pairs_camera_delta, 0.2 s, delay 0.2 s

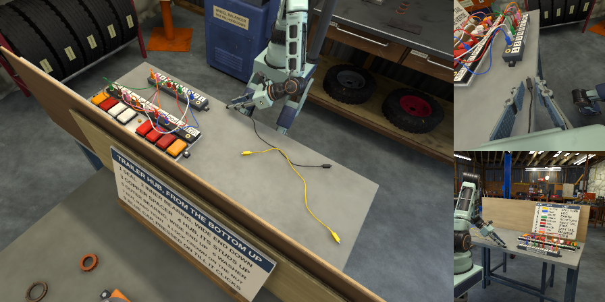R 35 -201 1140, -75 13 65, 35 -75 56, 28. Base. Camera 836, 3 -59 -81

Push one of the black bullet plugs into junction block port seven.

position x=-7 y=+3 z=+7 rotation rx=-0.2 ry=-0.1 rz=-0.2 | base forward=+0 left=+0 turn_left=+0.0
